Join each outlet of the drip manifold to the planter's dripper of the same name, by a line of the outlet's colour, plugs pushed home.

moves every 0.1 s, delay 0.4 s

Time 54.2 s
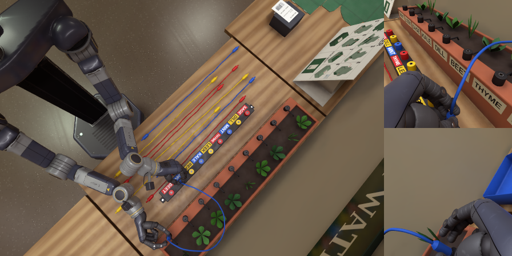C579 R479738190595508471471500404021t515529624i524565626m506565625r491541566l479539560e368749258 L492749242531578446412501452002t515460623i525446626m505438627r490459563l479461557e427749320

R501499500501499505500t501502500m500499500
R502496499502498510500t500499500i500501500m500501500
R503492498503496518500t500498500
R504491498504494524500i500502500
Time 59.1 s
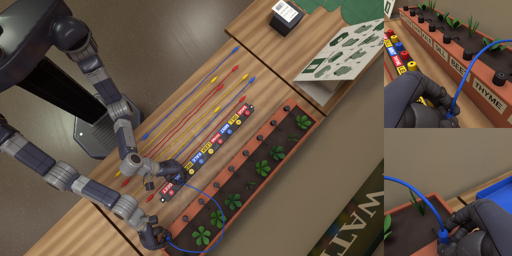C579 R480742191560579494491500400000t517541623i527564628m505542618r490541561l479540555e382725249 L492750242531578446412501452003t515460623i525446626m505438626r490459563l479461557e427749319

R498498498497504484500t498493501i498500499m501522508r500499503 Lt501492498i497506498r500500499
R497498498497505479500t499496501i499497499m502522508r500499503l500500502 Lt501491497m500511496l500499499
R498498499496505476500i500496499m502521507r500500502l500500502 Lt500490496i497507497m500512495
R499499499496506476500i500497500m501512504r500500502 Lt500492497i497506497m500511496
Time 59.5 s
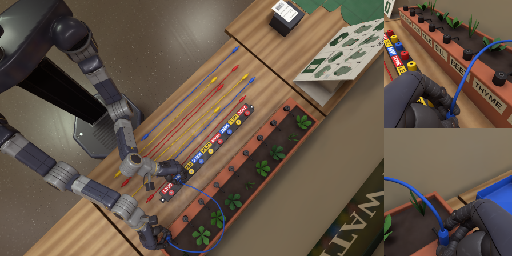C579 R480741191564577493490499400008t517535623i525568626m505547618r490541562l478540556e380730249 L492750242531578446412501452003t516460623i525447626m506439626r490459563l479461557e427749319

R499500500496506476500m500497500 Lt500496499i498504498m500509497
R499501501496506476500m499492499
R499503502496506477500m499492498l501499501 Lt500493499i497505499m500510497
R500504502496504481500 Lt500492497i497506498m500511496
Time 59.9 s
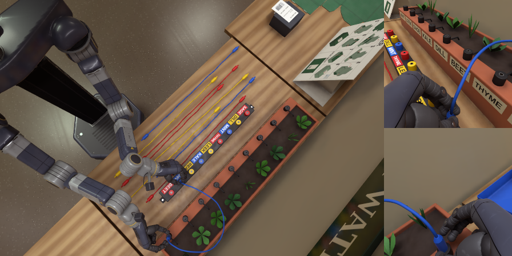C579 R479739190584552483482498402025t516530624i524566625m507572626r490540565l478540558e372742252 L492750242531578446413501452002t516460623i525447625m506438626r490459562l479460556e427749319

R501503501497503486500 Lt500490497
R501502501499502492500
R500501500500501497500 Lt501488496i497507498m500512496
hold
